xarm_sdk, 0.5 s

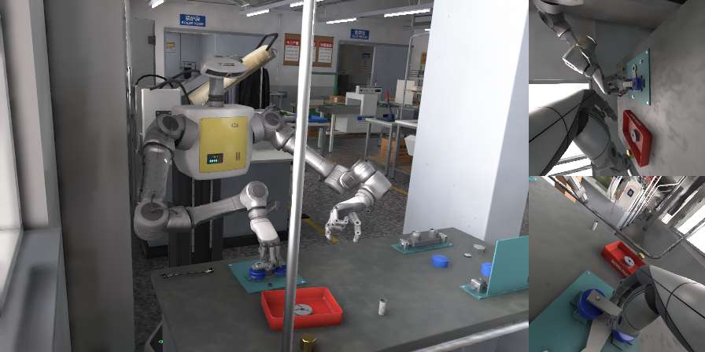R 563 -81 50, 0 -1 -100, 98 -20 0, 17, tips 16 32 134, 26 65 135, 7 65 136, -11 46 60. L 698 103 152, 56 -53 -64, 66 75 -4, 43, tips 12 -10 134, 16 -91 135, 7 -47 80, -11 -43 71. Camera 1575 -855 678, -78 57 -25, 58 81 4
right.set_servo_cartesian([563.3, -81.3, 50.1, -179.9, 0.3, 78.6])
right.set_gripper_position(136)
right.move_thumb(15.5, 32.2, 134.3)
right.move_index(25.9, 65.0, 135.1)
right.move_middle(6.5, 65.0, 135.6)
right.move_ring(-10.8, 46.3, 60.1)
left.set_servo_cartesian([697.9, 103.1, 152.5, -176.2, 50.0, 141.5])
left.set_gripper_position(354)
left.move_thumb(11.9, -9.9, 133.9)
left.move_index(16.4, -91.4, 135.4)
left.move_middle(6.9, -47.2, 80.1)
left.move_ring(-10.7, -43.1, 70.9)

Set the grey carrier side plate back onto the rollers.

right.set_servo_cartesian([563.4, -81.7, 43.7, -179.9, 0.3, 78.7])
right.set_gripper_position(16)
right.move_thumb(19.0, 50.5, 128.7)
right.move_index(24.1, 56.8, 132.5)
right.move_middle(5.8, 54.5, 130.8)
right.move_ring(-10.8, 45.6, 60.2)
left.set_gripper_position(355)
left.move_thumb(12.1, -9.2, 133.5)
left.move_index(16.4, -91.9, 135.3)
left.move_middle(6.9, -47.2, 80.2)
left.move_ring(-10.6, -43.3, 70.6)
